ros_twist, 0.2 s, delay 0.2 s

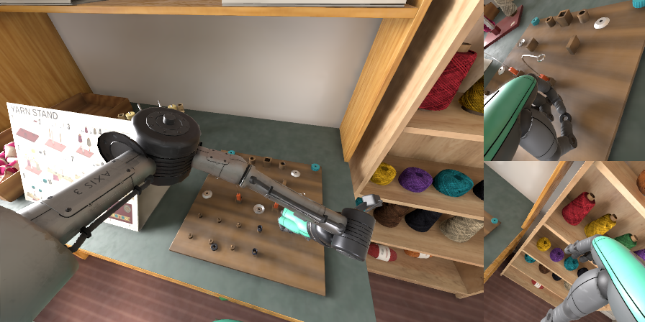R 353 -371 435, 0 1 -100, 100 0 0, 96, tips 15 -12 123, 21 106 124, 4 106 125, -13 107 122, -28 104 102. L 396 -67 12, 7 -6 -100, -69 -72 0, 4, tips 18 -32 106, 18 -60 108, 7 -43 65, -9 -41 58, -21 -41 53. Base. Head 12 39. Camera 126 18 508, 70 17 -70, 21 -98 -2

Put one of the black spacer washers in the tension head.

right_twist: {linear: {x: 0.000, y: 0.000, z: 0.000}, angular: {x: 0.00, y: 0.00, z: 0.00}}
right_gripper: {position: 0.096}
right_thumb: {thumb_x: 0.000, thumb_y: 0.000, thumb_z: 0.000}
right_index: {index_x: 0.000, index_y: 0.000, index_z: 0.000}
right_middle: {middle_x: 0.000, middle_y: 0.000, middle_z: 0.000}
right_ring: {ring_x: 0.000, ring_y: 0.000, ring_z: 0.000}
right_little: {little_x: 0.000, little_y: 0.000, little_z: 0.000}
left_twist: {linear: {x: 0.021, y: 0.052, z: 0.215}, angular: {x: 0.00, y: 0.00, z: -0.09}}
left_gripper: {position: 0.000}
left_thumb: {thumb_x: 0.000, thumb_y: 0.000, thumb_z: 0.000}
left_index: {index_x: 0.000, index_y: 0.000, index_z: 0.000}
left_middle: {middle_x: 0.000, middle_y: 0.000, middle_z: 0.000}
left_ring: {ring_x: 0.000, ring_y: 0.000, ring_z: 0.000}
left_little: {little_x: 0.000, little_y: 0.000, little_z: 0.000}
cmd_vel: {linear: {x: 0.000, y: 0.000}, angular: {z: 0.00}}
head: {pan: 0.00, tilt: 0.00}
